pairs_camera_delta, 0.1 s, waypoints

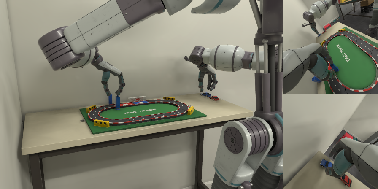R 404 -41 1646, -2 94 33, 85 -15 51, 45, tips 21 26 153, 30 91 155, 6 91 155. L -147 -13 1342, 1 97 24, -93 10 -36, 29, tips 21 -33 153, 30 -82 154, 6 -83 154. Base. Camera 418, -1 -97 -25

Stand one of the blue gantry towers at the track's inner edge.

R: position x=+0 y=-1 z=+0 rotation rx=+0.2 ry=-0.2 rz=-0.4 grip=+1 thumb thumb_x=+0 thumb_y=+0 thumb_z=+0 index index_x=+0 index_y=-1 index_z=+0 | L: position x=+0 y=+21 z=+5 rotation rx=+0.4 ry=+0.4 rz=+0.2 grip=+1 thumb thumb_x=+0 thumb_y=+0 thumb_z=-1 index index_x=+0 index_y=+0 index_z=+0 middle middle_x=+0 middle_y=+0 middle_z=+0 | base forward=+0 left=+0 turn_left=+0.0
